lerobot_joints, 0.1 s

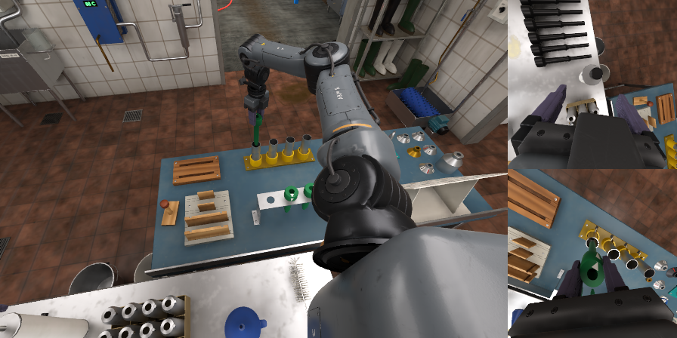R joints 42 92 -61 55 -75 12 -92, 248 -794 303, 0 1 -100, -55 -83 -1, 38. L joints 45 -15 -18 77 7 -98 14, 667 -1 425, 40 -14 -90, -7 -99 12, 94. Torso joints 630. Base. Head -83 54. Camera 169 -73 935, 7 -59 -80, -99 -12 0
{"right_j1.pos": 41.9, "right_j2.pos": 92.1, "right_j3.pos": -60.8, "right_j4.pos": 54.5, "right_j5.pos": -75.5, "right_j6.pos": 12.4, "right_j7.pos": -91.9, "right_grip.pos": 41, "left_j1.pos": 44.7, "left_j2.pos": -14.6, "left_j3.pos": -18.1, "left_j4.pos": 76.8, "left_j5.pos": 7.4, "left_j6.pos": -98.2, "left_j7.pos": 13.7, "left_grip.pos": 100, "t1.pos": 630.1, "forward.pos": 0.0, "left.pos": 0.0, "turn_left.pos": 0.0, "pan.pos": -82.9, "tilt.pos": 53.6}

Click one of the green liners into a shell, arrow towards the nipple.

{"right_j1.pos": 38.6, "right_j2.pos": 88.7, "right_j3.pos": -63.6, "right_j4.pos": 52.0, "right_j5.pos": -69.3, "right_j6.pos": 14.6, "right_j7.pos": -90.7, "right_grip.pos": 38, "left_j1.pos": 44.7, "left_j2.pos": -14.6, "left_j3.pos": -18.1, "left_j4.pos": 76.8, "left_j5.pos": 7.4, "left_j6.pos": -98.2, "left_j7.pos": 13.7, "left_grip.pos": 100, "t1.pos": 630.0, "forward.pos": 0.0, "left.pos": 0.0, "turn_left.pos": 0.0, "pan.pos": -82.9, "tilt.pos": 53.6}
